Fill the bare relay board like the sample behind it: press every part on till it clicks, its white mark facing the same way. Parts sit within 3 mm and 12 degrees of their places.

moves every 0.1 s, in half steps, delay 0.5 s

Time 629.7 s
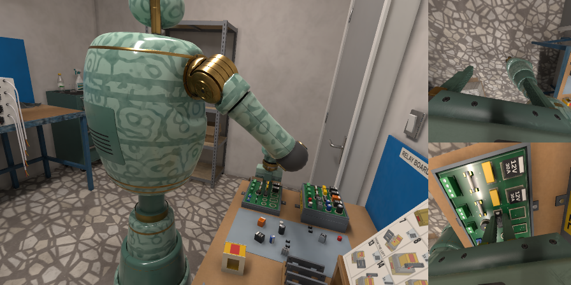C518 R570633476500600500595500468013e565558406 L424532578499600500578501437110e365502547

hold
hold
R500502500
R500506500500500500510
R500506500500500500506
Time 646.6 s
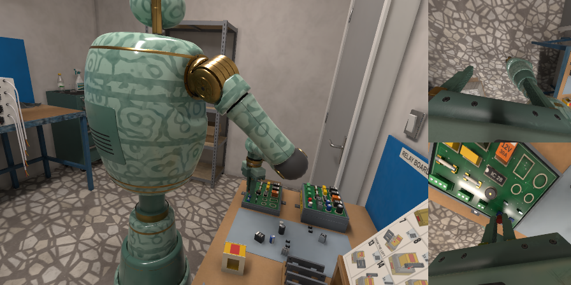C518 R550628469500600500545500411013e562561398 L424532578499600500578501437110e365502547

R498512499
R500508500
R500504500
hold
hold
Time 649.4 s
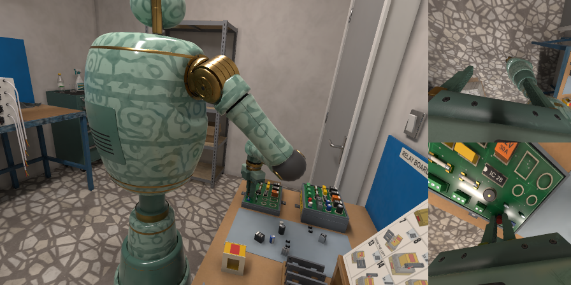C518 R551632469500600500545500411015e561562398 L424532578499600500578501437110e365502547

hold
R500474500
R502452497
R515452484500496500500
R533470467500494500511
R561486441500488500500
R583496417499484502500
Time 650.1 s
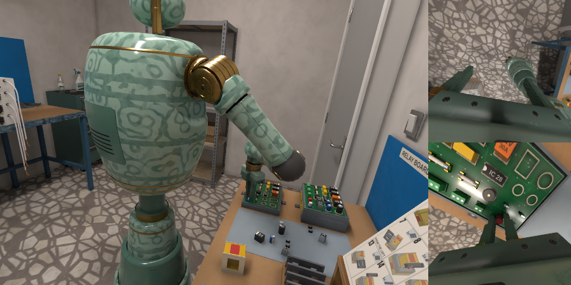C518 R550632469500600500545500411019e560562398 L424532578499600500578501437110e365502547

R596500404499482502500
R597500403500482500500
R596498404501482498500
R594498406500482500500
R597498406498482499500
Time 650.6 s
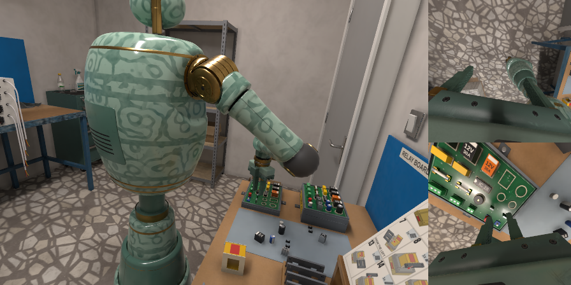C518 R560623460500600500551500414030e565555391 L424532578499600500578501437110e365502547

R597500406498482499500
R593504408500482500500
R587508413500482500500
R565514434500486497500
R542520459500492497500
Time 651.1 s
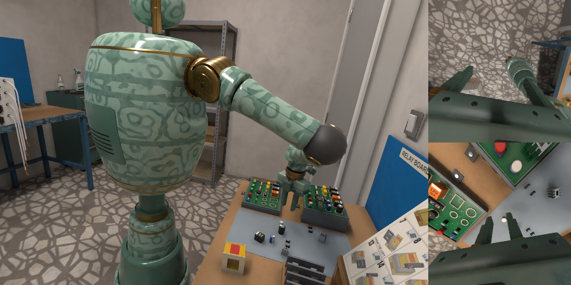C518 R585624435499600500564501423030e569538373 L424532578499600500578501437110e365502547

R518526483
R505526494
R500518500
hold
hold
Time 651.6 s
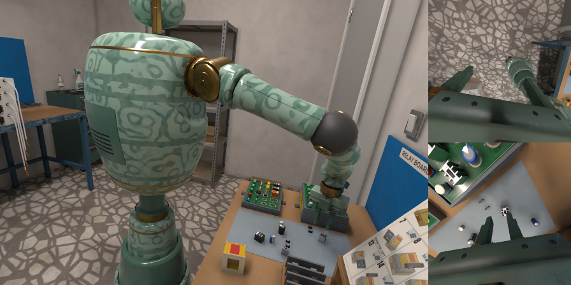C518 R606626415500600500574500433030e569529367 L424532578499600500578501437110e365502547

hold
hold
R498510499
R500522497
R500530497
R500528500
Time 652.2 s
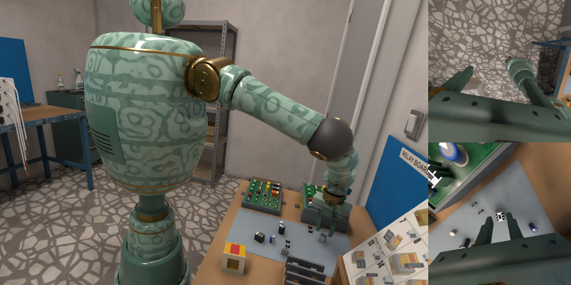C518 R607631413500600500574500433030e568533369 L424532578499600500578501437110e365502547

R500520500
hold
hold
hold
R500500500500500500470
hold
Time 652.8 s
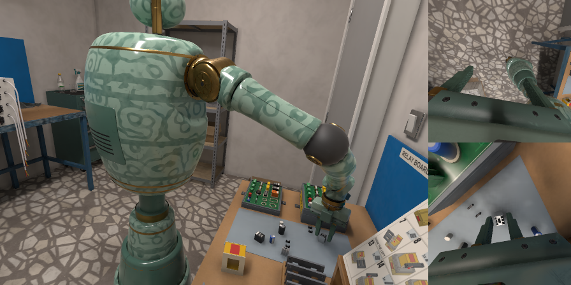C518 R607636413500600500574500433030e567537370 L424532578499600500578501437110e365502547

hold
hold
hold
hold
R497458500
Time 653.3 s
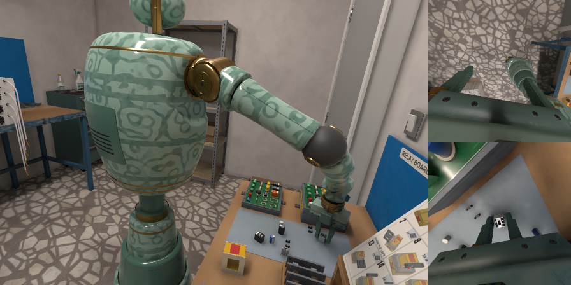C518 R607637413500600500574500433017e567538371 L424532578499600500578501437110e365502547

R496420502
R487416513499496502500
R470440530499492502500
R448464558499488502500
R429484579499484502500
R418496591502480501500
R416498594502480501500
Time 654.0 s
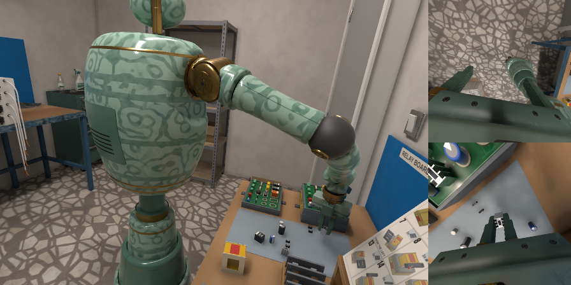C518 R607627413501600500574499433017e568531368 L424532578499600500578501437110e365502547

R417500595500480500500
R418500594500480500500
R417502593502480501500
R417500593502480501500
R421502591500480500500
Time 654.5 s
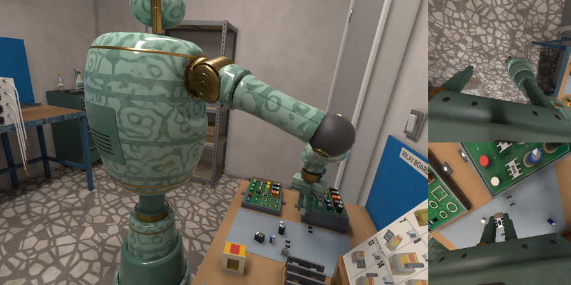C518 R591621431500600500583500444017e569531369 L424532578499600500578501437110e365502547

R426504584500480500500
R443510565500486500500
R464512541500492500500
R484518518
R495522504
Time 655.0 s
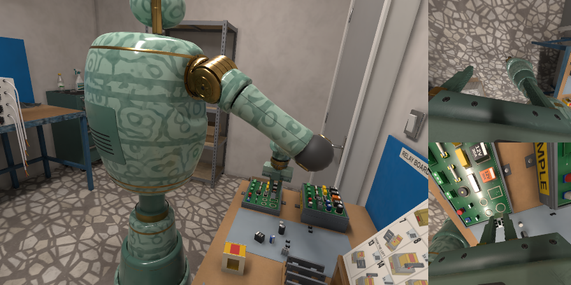C518 R569620456500600500592500460017e569546383 L424532578499600500578501437110e365502547

R500518497
R501506498
hold
hold
hold
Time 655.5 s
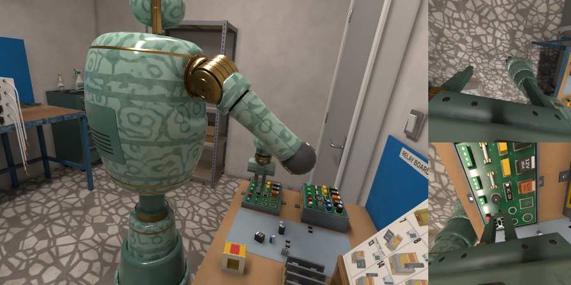C518 R559624468500600500595500468017e566556397 L424532578499600500578501437110e365502547

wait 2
R500502500
hold
R501506498
R501508498
R498512499
R498512499
R500510500
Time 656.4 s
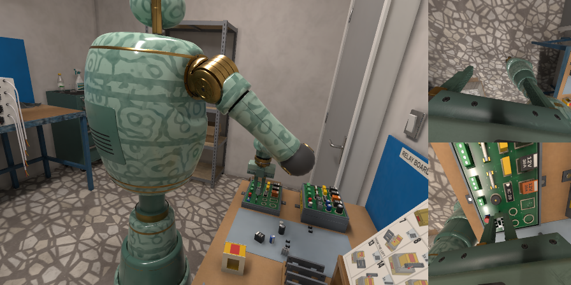C518 R559625468500600500595500468017e565557397 L424532578499600500578501437110e365502547

R500504500
hold
hold
R498508499
R498516499
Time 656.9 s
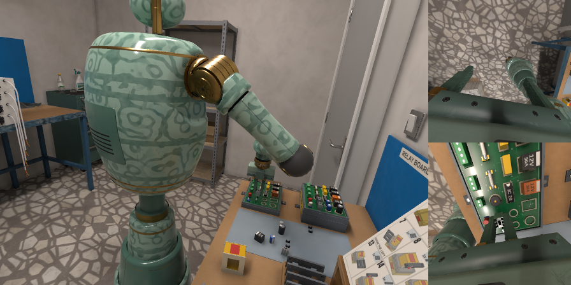C518 R559628468500600500595500468017e564558397 L424532578499600500578501437110e365502547

R500516500
R500510500
hold
hold
hold
R501510498
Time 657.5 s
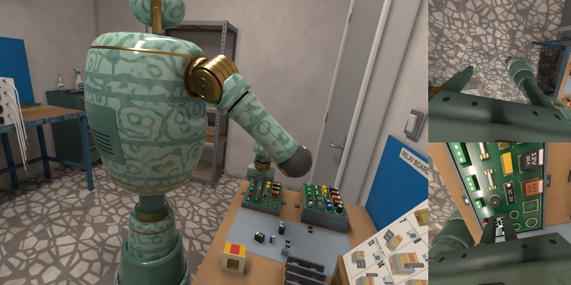C518 R559630468500600500595500468017e564559397 L424532578499600500578501437110e365502547

R501516498
R501522498
R501526498
R500526500
hold
hold
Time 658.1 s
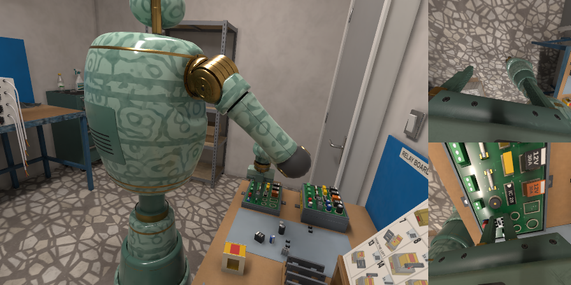C518 R559631468500600500595500468017e563559397 L424532578499600500578501437110e365502547

hold
R500526497
hold
hold
R498510499
R498494499
R498492499
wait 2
R500496500
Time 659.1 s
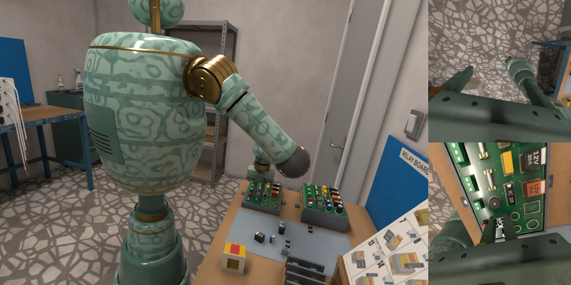C518 R559632468500600501595500468017e563559397 L423532578499600500578501437110e365502547

hold
hold
hold
R498502499
R498506499500500500510
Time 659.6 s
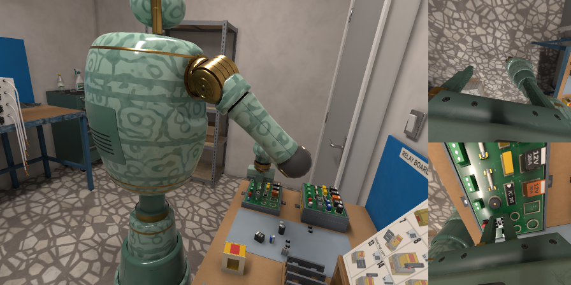C518 R559631468500600500595500468017e563559397 L424532578499600500578501437110e365502547

R498504499500500500506
hold
hold
R501500498
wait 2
R500500500
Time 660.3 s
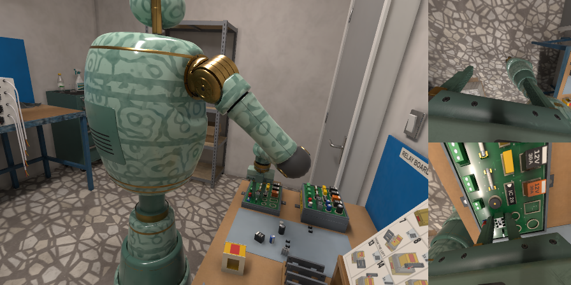C518 R559632468500600500595500468023e563559397 L424532578499600500578501437110e365502547

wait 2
R500474500
R500450497
R500452480500510500500
R500472457500522500505
R502488421500538500500
R504496392500554500500
R505498378500562500500
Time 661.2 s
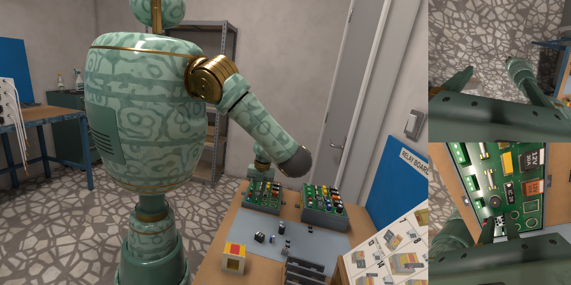C518 R559628468500600500595500468023e564559397 L424532578499600500578501437110e365502547

R505500375500562500500
R505500375500562500500
R505500378499562502500
R505504381499560502500
R505510388500556500500
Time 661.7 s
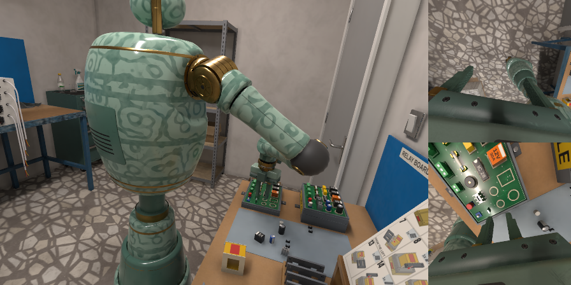C518 R560623450500600500580500440028e567549383 L424532578499600500578501437110e365502547

R503518414500542500500
R503524447502526501500
R501526476500512500500
R500524493500504500500
R498516499
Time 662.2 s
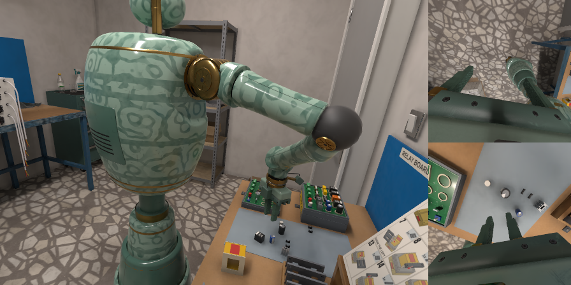C518 R561624418500600500536500407028e567525363 L424532578499600500578501437110e365502547

hold
R500502500
hold
hold
hold
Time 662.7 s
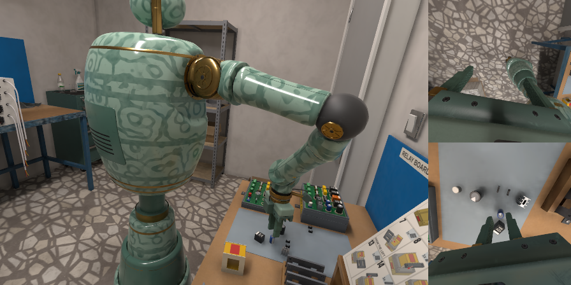C518 R562630408500600500519500402028e567519361 L424532578499600500578501437110e365502547

R500510497
R499522494500498500500
R499530494
R500530497
R500518500
R500506500
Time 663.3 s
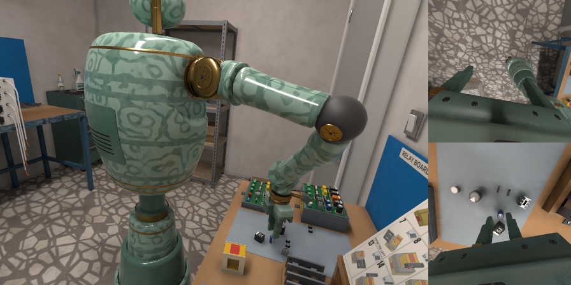C518 R562631408500600500519500402028e567520361 L424532578499600500578501437110e365502547

hold
R500500500500500500472
hold
hold
hold
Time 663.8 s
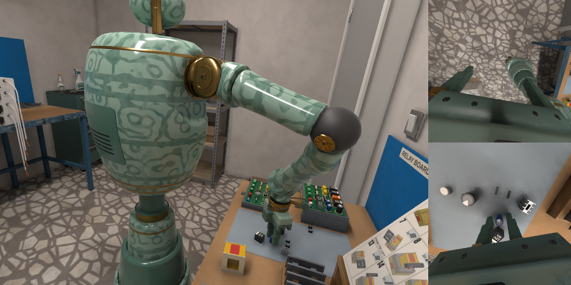C518 R561637407500600500520500402028e565525361 L424532578499600500578501437110e365502547

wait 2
R500460500
R500424503500498500500
R499422517500490500500
R501446538500480500500
R506470575500462500500
R510488603499446502500
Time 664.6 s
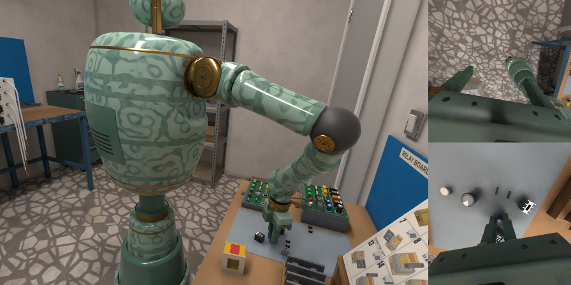C518 R562637407500600500520500402014e565526361 L424532578499600500578501437110e365502547

R510498616500440500500
R510500618500438500500
R510500618500438500500
R510500616500438500500
R509502613501440498500
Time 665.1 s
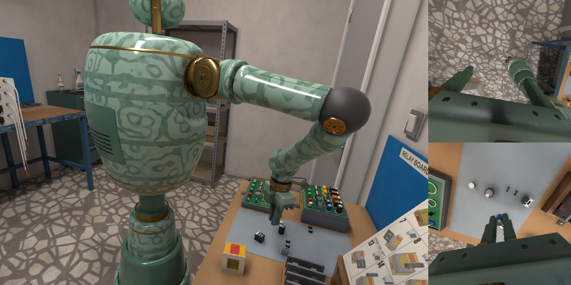C518 R562622415500600500535500406014e568518361 L424532578499600500578501437110e365502547

R509504607501444498500
R507508580501458498500
R505510549501474498500
R503518520501488498500
R501522506
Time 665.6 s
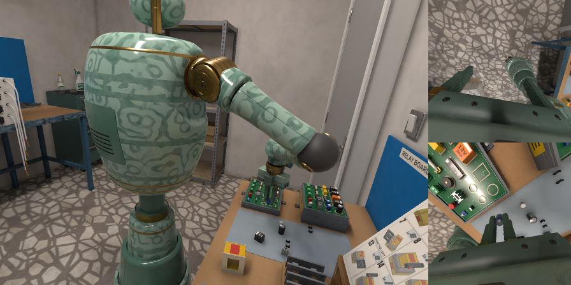C518 R565622446499600500579501439014e567545377 L424532578499600500578501437110e365502547

R498516499
R498506499
hold
hold
R501500498
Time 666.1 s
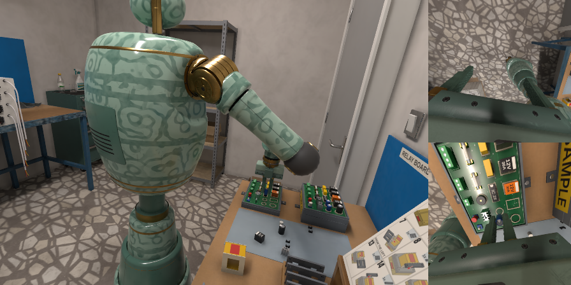C518 R566624464500600500595500468014e566555393 L424532578499600500578501437110e365502547

hold
hold
hold
R500510500
R501520498
R500520497
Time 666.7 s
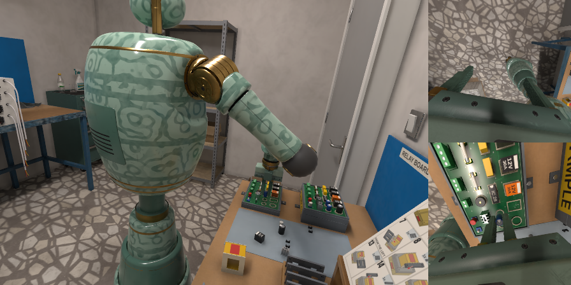C518 R566627464500600500595500468014e565556393 L424532578499600500578501437110e365502547

R498512499
R500510500
R500510500
hold
hold
R500510500
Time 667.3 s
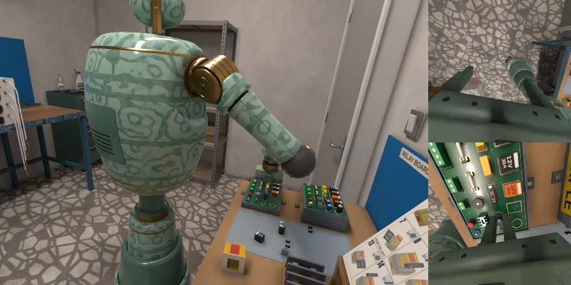C518 R567630464500600500595500468014e564557393 L424532578499600500578501437110e365502547

R501514498
R501520498
R501524498
R501524498
hold
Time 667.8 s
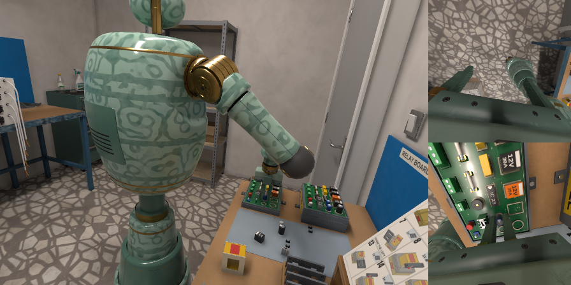C518 R566631464500600500595500468014e564558394 L424532578499600500578501437110e365502547

hold
hold
hold
R500506497
R500494497
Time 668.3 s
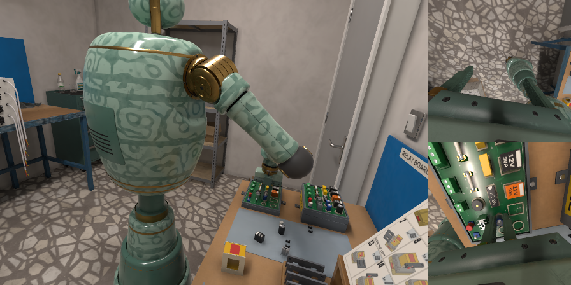C518 R566632464500600501595500468015e563558394 L423532578499600500578501437110e365502547

R500492497
hold
hold
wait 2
R498500499
R498504499500500500510
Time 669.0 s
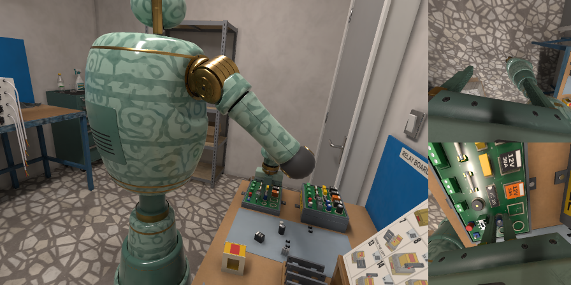C518 R567632464500600500595500468014e564558394 L424532579499600500578501437110e365502547

R498504499500500500506
hold
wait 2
R501500498
hold
hold
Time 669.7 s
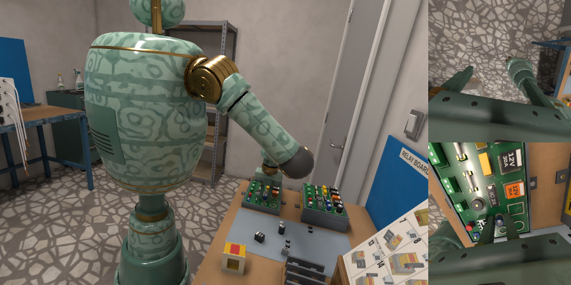C518 R566632464500600500595500468020e564558394 L424532578499600500578501437110e365502547

hold
R500470500
R497442498
R493444482500490500500
R488466460499476502513
R480484427499458502500
R472494401500442500500
R468500387500434500500
R467500385499432502500
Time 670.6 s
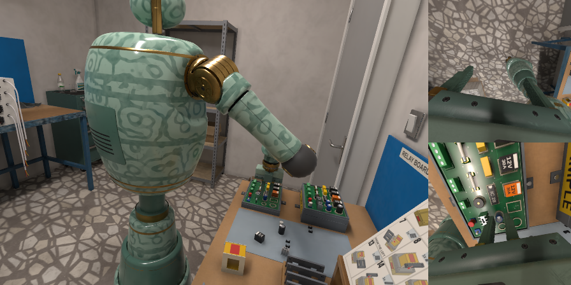C518 R566627464500600500595500468020e565555393 L424532578499600500578501437110e365502547

R467500385499432502500
R468502387500432500500
R469506389500434500500
R470512397499438502500
R478522423499452502500
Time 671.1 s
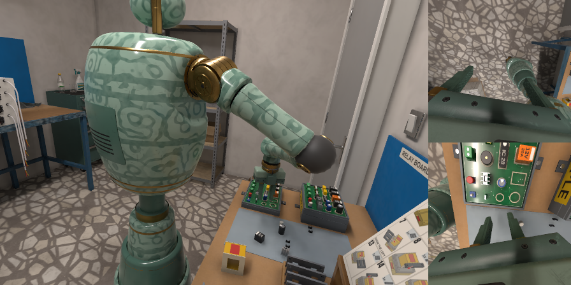C518 R561622444500600500600500508033e567543375 L424532578499600500578501437110e365502547

R488530450500470500500
R494530475498486499500
R496526492
R500516500
hold
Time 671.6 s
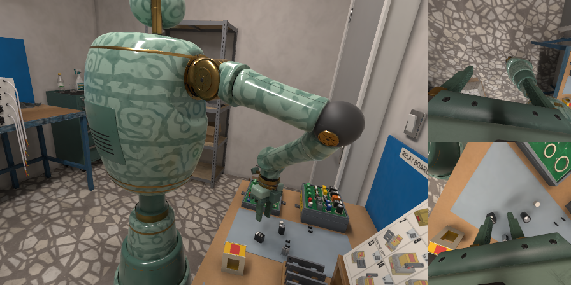C518 R553623416500600501578500562033e567521362 L424532578499600500578501437110e365502547

R500502500
R500500500
hold
hold
hold
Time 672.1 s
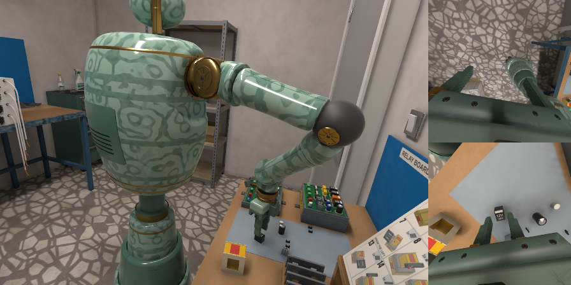C518 R551630409500600500568500573033e566522361 L424532578499600500578501437110e365502547

R502510501
R500522503
R499530502
R500528500
R500518500
hold
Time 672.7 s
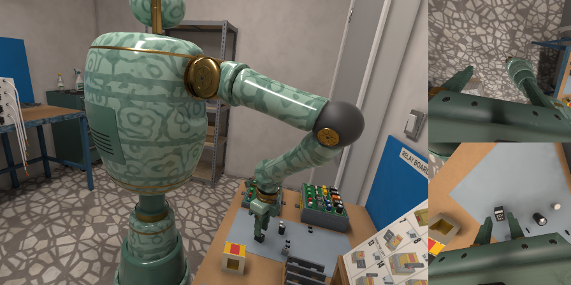C518 R551630409500600500569500573033e566523361 L424532578499600500578501437110e365502547

R498500499
R498500499502500501467
R500500500
hold
hold
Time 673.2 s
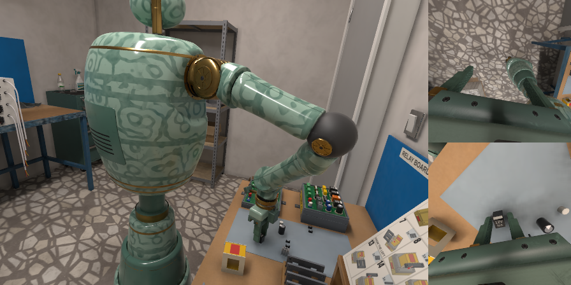C518 R551637409500600500569500573033e565528361 L424532578499600500578501437110e365502547

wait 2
R500462500
R500430500500502500500
R508432506500512500500
R518458516500528500500
R533480530500554500500
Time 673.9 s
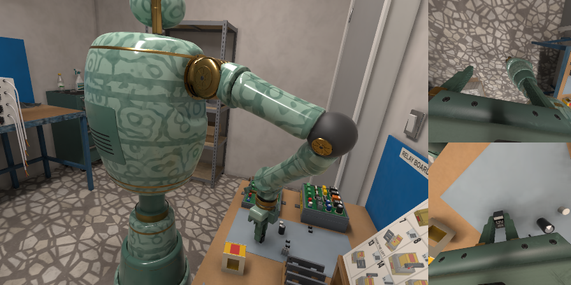C518 R551637409500600500569500573020e565528361 L424532578499600500578501437110e365502547

R546492542500576500500
R550498550500584500500
R546500552500586500500
R540500553500586500500
R538500556501586498500
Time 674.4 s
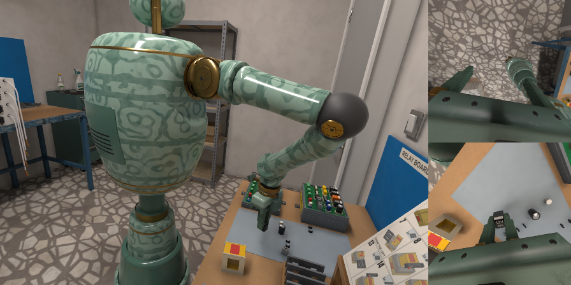C518 R553625411500600500575500566020e567518361 L424532578499600500578501437110e365502547

R536500558501586498500
R531500559501586498500
R527498561500588500500
R524498561500588500500
R521498564501586498500
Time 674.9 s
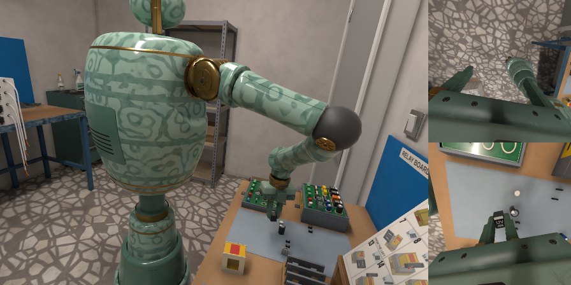C518 R565624423500600500600500499020e567527364 L424532578499600500578501437110e365502547

R517500566501586498500
R515500567503586500500
R512500567503588500500
R506502568501586498500
R503504565500580500500
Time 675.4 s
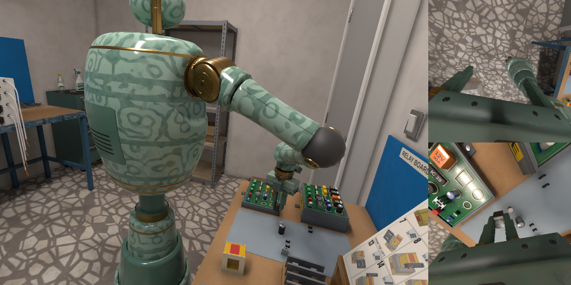C518 R573624439499600499570500428020e567540372 L424532578499600500578501437110e365502547

R501508548500560500500
R500510530501538498500
R499518514501518498500
R499522504
R500516500
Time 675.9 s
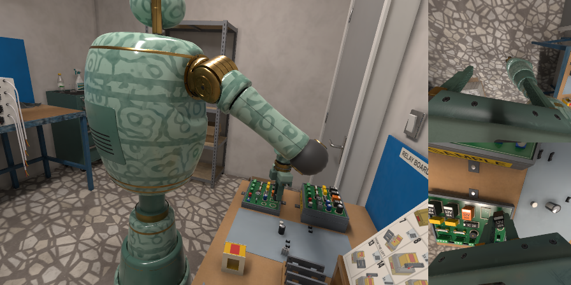C518 R576624456500600500499500400020e567551386 L424532578499600500578501437110e365502547

hold
hold
hold
hold
hold
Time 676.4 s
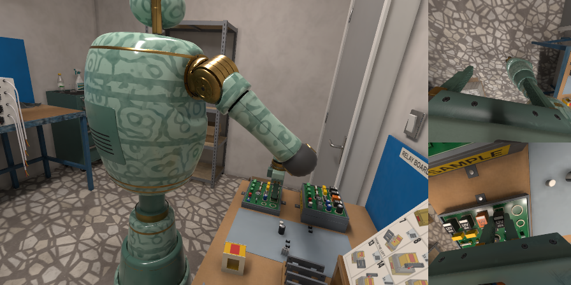C518 R576628464500600500468500405020e565556394 L424532578499600500578501437110e365502547

hold
R500502497
R500504497
R501506498
R500506500
R500508500
R498510499
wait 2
